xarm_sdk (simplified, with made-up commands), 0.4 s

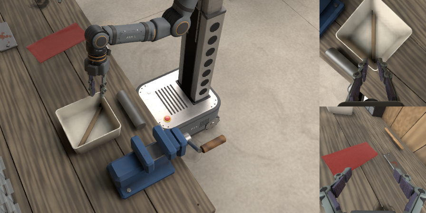R 567 -288 1018, 59 55 -58, 79 -52 32, 106. L 578 289 996, 22 21 -95, 69 -73 0, 26. Camera 785 1091 2050, -29 -49 -82, -87 50 1
right.set_servo_cartesian([566.7, -288.2, 1017.6, 151.6, -48.3, 78.8])
right.set_gripper_position(850)
left.set_servo_cartesian([577.7, 289.1, 995.8, 179.9, -17.5, 43.4])
left.set_gripper_position(208)

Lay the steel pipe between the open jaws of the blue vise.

right.set_servo_cartesian([566.7, -288.4, 1017.5, 151.5, -48.3, 78.9])
left.set_servo_cartesian([543.9, 293.6, 1007.8, 181.5, -21.5, 59.4])
left.set_gripper_position(297)
